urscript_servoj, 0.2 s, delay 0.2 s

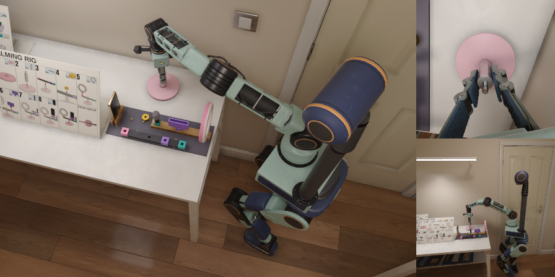R joints -25 56 -45 68 39 70 112, 651 24 81, 0 0 -100, 75 -66 0, 23. Torso joints 284. Base. Camera -65 740 1511, 25 -37 -89, -81 -59 2
servoj([-0.4385, 0.9861, -0.7776, 1.1865, 0.6748, 1.2196, 1.9612])
rq_move(212)
set_torso([0.284])
set_base([0.000, 0.000, 0.0000])

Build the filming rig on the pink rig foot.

servoj([-0.5066, 1.0586, -0.9511, 1.1789, 0.8317, 1.2921, 2.8055])
rq_move(235)
set_base([0.000, 0.000, 0.0001])
